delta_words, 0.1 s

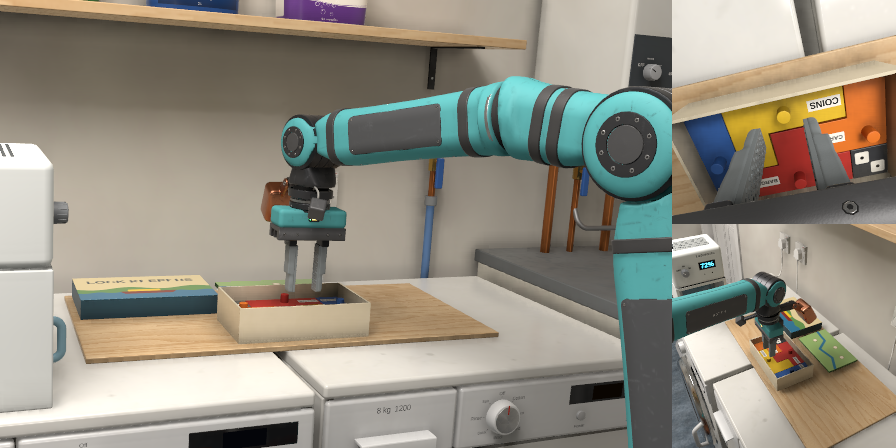R -30 334 1334, -2 100 -2, -93 -2 -38, 34. Base. Camera 428, 1 17 98, 100 -6 0

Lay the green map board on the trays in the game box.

R right 15 up 18 away 49 tipnear 10 cw 1 tipleft 12 open 29
